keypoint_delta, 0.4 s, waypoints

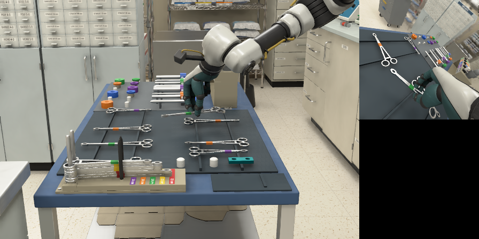R 38 360 1200, 1 100 0, -45 0 89, 7, tips 15 35 124, 24 57 125, 6 57 126, -9 41 58, -21 40 52. Base. Camera 426, 0 31 95, 100 1 0

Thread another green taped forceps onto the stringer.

R417480490504499515492499484t501515495i499494498m500491496r499500499l500500500 B500500500
